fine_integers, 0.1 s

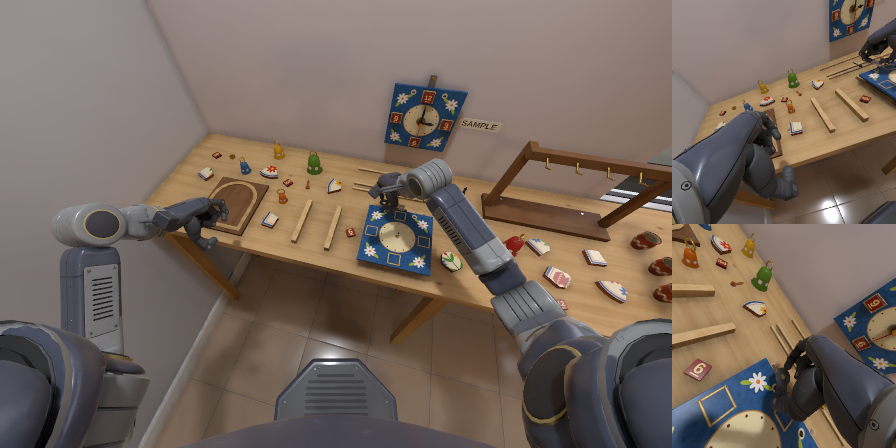R 575 -145 920, 1 0 -100, 96 26 1, 11, tips 18 29 107, 18 64 108, 6 44 65, -10 41 58, -21 41 52. L 429 270 994, 0 -34 -94, -98 16 -6, 28, tips 16 -17 106, 16 -76 107, 6 -43 74, -10 -40 66, -22 -40 59. Base. Head 0 55. Camera 105 0 1488, 57 0 -82, 0 -100 0
57534,-14457,91998,19042,24938,106,1063,1774,2869,10656,1751,6430,10806,648,4433,6488,-959,4145,5752,-2138,4083,5229,42917,26975,99421,18555,-22151,3923,2766,1609,-1712,10649,1610,-7641,10742,610,-4316,7427,-976,-4022,6603,-2171,-3960,5933,0,0,0,-24,9585

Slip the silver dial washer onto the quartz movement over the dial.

52813,-16115,92644,19088,24997,10,0,1747,3183,10498,1843,5931,10554,650,4442,6489,-974,4075,5799,-2060,4004,5309,42920,26980,99440,18557,-22151,3924,2789,1580,-1645,10635,1592,-7622,10710,611,-4317,7438,-980,-4006,6532,-2155,-3960,5936,-1,-4,0,-30,9583
